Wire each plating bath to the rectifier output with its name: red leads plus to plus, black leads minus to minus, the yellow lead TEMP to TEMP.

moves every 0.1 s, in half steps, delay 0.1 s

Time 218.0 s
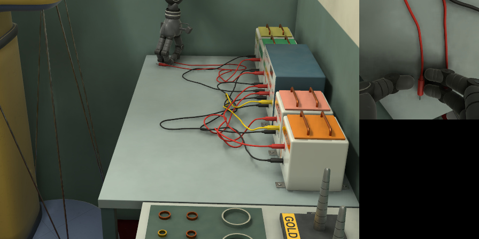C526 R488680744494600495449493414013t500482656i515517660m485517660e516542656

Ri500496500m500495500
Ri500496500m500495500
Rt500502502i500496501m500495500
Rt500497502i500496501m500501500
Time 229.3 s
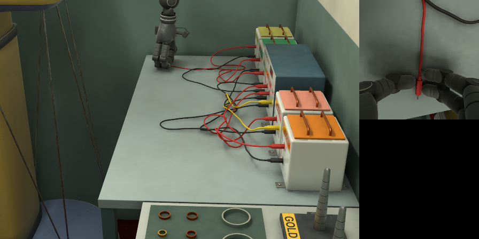C526 R484680731494600502464500407009t500483658i515515659m485514660e520536644

Rt500498501i500497502m500499500
Ri500497502m500501500
Ri500496502
Ri500497501
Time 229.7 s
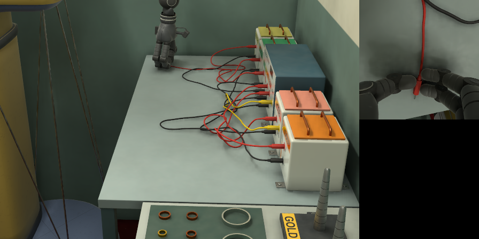C526 R484680731494600502464500407007t500483658i515512659m485513660e520536644

Ri500497501
Ri500497501
hold
Rt500500501i500502502
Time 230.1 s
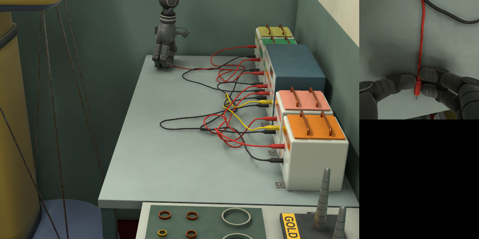C526 R484680731494600502464500407006t500483658i515509659m485513660e520536644

Rt500508496i500496498m500493496
Rt500516491i500489494m500486492
Rt500521487i500484491m500482489
hold
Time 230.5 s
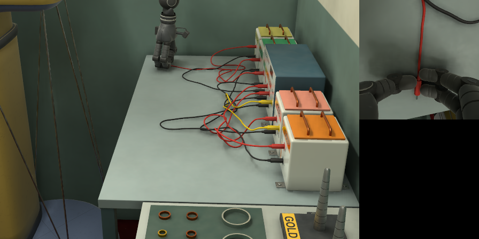C526 R484680731494600502464500407002t500486656i515509657m485511659e520536644

Rt500519488
Ri500484492m500483491
Rt500519488
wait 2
R498464500500502500500
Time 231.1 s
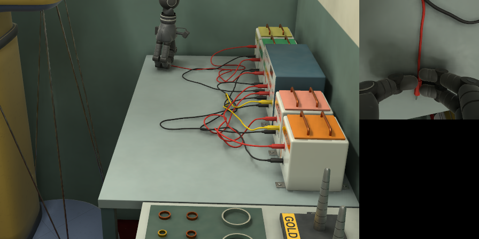C526 R484680731494600502464500407001t500486657i515508658m485511659e520536644

R501422496500508500500
R513398478500528500500t500520487i500483490m500482490
R525398459498548500500
R538422439498566500500e509458407
